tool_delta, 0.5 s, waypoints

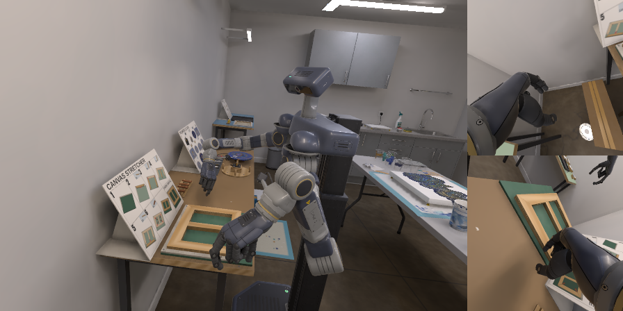R -83 552 1106, -23 97 -8, 31 0 -95, 19, tips 15 23 125, 15 70 126, 6 44 75, -10 41 66, -21 39 59. L 40 413 484, -1 100 0, 95 1 32, 58, tips 15 -10 125, 23 -83 125, 7 -83 125, -10 -40 66, -22 -39 59. Base. Camera 626, 3 31 95, 100 -9 0

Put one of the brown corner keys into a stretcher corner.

R419390527512478533482t499503499i500497499m500500500r500500501l500500500 L500500500500500500501t500500500i500500500m500500500r500500500l500500500 B500500500
